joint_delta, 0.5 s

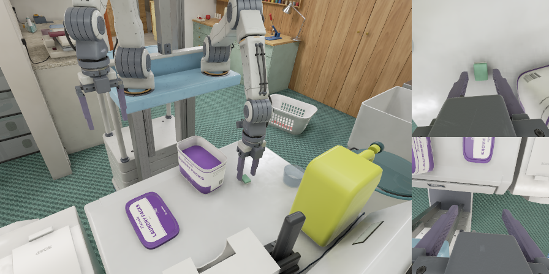R joints 37 -1 131 0 50 -37, 498 -351 245, 0 0 -100, 0 -100 0, 80. L joints -23 51 94 0 35 14, 718 1 34, 0 0 -100, -15 -99 0, 44. Torso joints 858. Camera 1108 -462 595, -66 48 -58, 57 82 3

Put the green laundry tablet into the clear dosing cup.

L499519494500487496500
